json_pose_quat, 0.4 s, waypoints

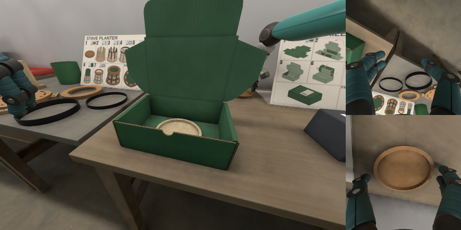R 639 -491 800, 26 0 -97, 2 100 0, 126, tips 0 -80 142, 12 79 143, -12 79 143. L 401 202 922, 14 0 -99, 0 100 0, 75, tips 0 47 146, 12 -46 147, -12 -46 147. Base. Head -15 31. Camera 190 -23 993, 83 -22 -52, -26 -97 0
{"right": {"position": [0.639, -0.491, 0.800], "rotation": [0.130, 0.013, 0.991, 0.000], "gripper": 0.126, "thumb": [0.000, -0.080, 0.142], "index": [0.012, 0.079, 0.143], "middle": [-0.012, 0.079, 0.143]}, "left": {"position": [0.401, 0.202, 0.922], "rotation": [0.069, 0.000, 0.998, -0.001], "gripper": 0.075, "thumb": [0.000, 0.047, 0.146], "index": [0.012, -0.046, 0.147], "middle": [-0.012, -0.046, 0.147]}, "base": [0.000, 0.000, 0.000], "head": [-0.263, 0.542]}

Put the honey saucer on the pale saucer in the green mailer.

{"right": {"position": [0.639, -0.491, 0.801], "gripper": 0.122, "thumb": [0.000, -0.069, 0.145], "index": [0.012, 0.070, 0.146], "middle": [-0.012, 0.068, 0.147]}, "head": [-0.261, 0.542]}
